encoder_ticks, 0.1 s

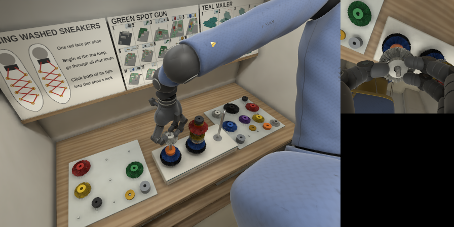R joints 148 32 -113 131 -67 42 -94, 508 -102 1020, 1 -3 -100, 19 -98 3, 22, tips 0 -24 158, 15 20 160, -15 21 160. Torso joints 448. Base. Camera 152 131 1542, 61 -41 -68, -57 -82 -2
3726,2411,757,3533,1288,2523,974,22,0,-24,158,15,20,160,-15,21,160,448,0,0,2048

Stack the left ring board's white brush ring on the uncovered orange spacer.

3691,2410,747,3559,1310,2472,1000,7,0,-19,156,15,15,158,-15,15,158,447,0,0,2048
